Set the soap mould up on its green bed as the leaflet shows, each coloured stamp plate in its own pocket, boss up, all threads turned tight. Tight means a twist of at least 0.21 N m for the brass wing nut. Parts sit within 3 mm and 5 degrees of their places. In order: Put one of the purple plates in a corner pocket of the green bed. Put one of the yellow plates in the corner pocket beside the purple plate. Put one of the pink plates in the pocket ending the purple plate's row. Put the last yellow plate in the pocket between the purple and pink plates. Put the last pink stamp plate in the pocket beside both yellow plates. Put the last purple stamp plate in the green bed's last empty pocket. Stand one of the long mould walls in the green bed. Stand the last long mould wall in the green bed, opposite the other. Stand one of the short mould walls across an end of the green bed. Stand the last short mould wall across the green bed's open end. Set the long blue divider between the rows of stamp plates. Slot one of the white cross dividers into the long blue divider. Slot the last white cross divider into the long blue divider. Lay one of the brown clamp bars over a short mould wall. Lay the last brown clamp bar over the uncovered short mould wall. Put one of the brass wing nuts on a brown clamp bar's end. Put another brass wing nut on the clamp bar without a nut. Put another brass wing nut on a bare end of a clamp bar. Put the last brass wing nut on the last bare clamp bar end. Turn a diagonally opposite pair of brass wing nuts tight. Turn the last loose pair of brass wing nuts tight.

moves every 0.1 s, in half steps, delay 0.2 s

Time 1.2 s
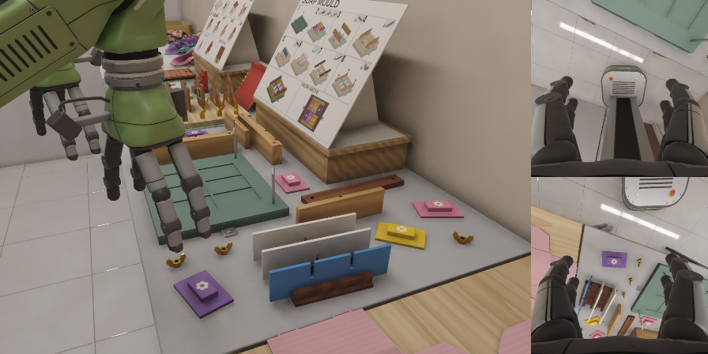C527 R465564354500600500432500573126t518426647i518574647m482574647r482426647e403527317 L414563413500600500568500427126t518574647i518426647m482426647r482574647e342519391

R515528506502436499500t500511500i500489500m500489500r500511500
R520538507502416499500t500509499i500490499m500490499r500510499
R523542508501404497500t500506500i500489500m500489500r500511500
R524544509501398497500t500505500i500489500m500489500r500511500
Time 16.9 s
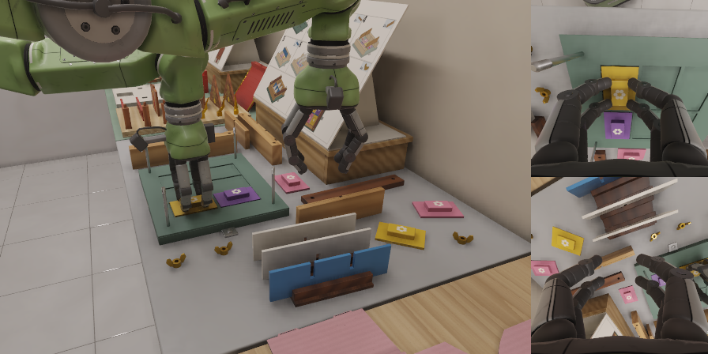C527 R521568396499600500400499497047t518468646i518532646m482532646r482468646e456507353 L465593412500600499463501593020t518518646i518482646m482482646r482518646e389524398

R455472470501570502500t500503500i500496500m500496500r500504500 Lt500502500i500499500m500499500r500502500
R445486460501588502500t500502500i500496500m500496500r500504500 L497500499t500502500i500498500m500498500r500502500
R437498453498600501500t500503499i500496499m500496499r500504499 L497496499t500503500i500497500m500497500r500503500
R433504451498606501500t500501500i500499500m500499500r500501500 L497486499t500509500i500491500m500490500r500509500
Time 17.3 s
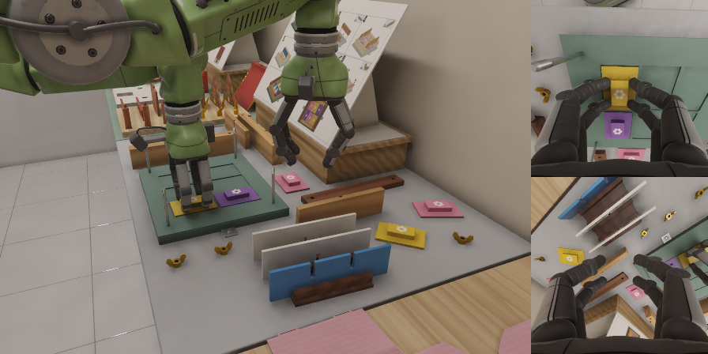C527 R515562391501600501404500529037t518474646i518527646m482528646r482473646e450512349 L465593412501600499463501593024t518520646i518480646m482480646r482520646e389524398

R434506452499606503500t500503500i500497500m500497500r500504500 L498472501t500513500i500488500m500487500r500514500
R441506457499596503500t500506499i500491498m500491498r500509498 L497448502t500510500m500490500r500510500
R450506464499582503500t500501500i500499500m500499500r500501500e462518473 L496428500e503494501
R463506475499558503500t500497501i500503501m500503501r500497501 L497416499
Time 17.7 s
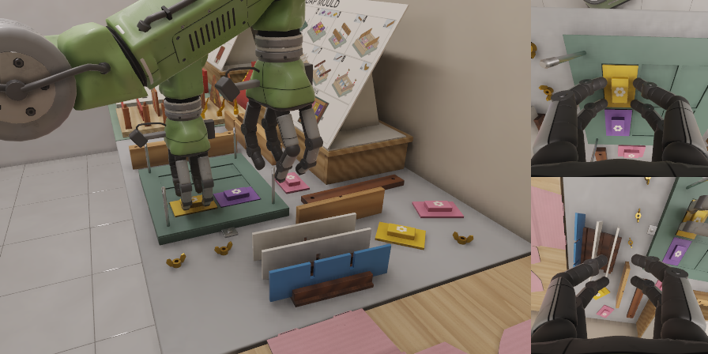C527 R502563381501600501450500587032t518476646i518524646m482524646r482476646e439522341 L465590411500600499463501593040t518529646i518472646m482472647r482528646e389523398

R477504483499536503500m500505502 L497418499
R489502493498518501500e499504498 L498438501501500502500e510472501
Rt500499500e497496499 L500462500e508482502
R497500502500500500500 L499482498
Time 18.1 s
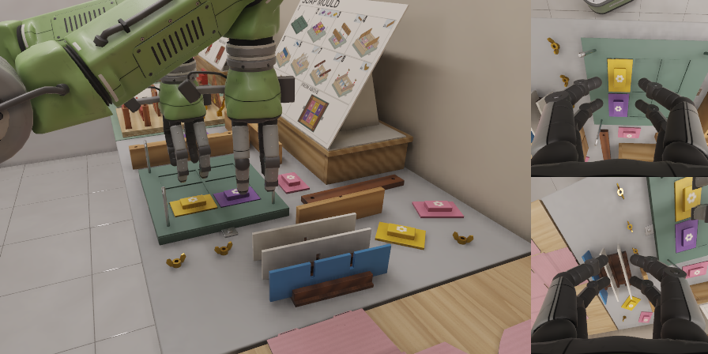C527 R495564376501600500490500600030t518477646i518523646m482523646r482477646e432526336 L465576411501600499463501593051t518534646i518467646m482467647r482533646e389522398

L497492499
hold
hold
R497498499 B501500499
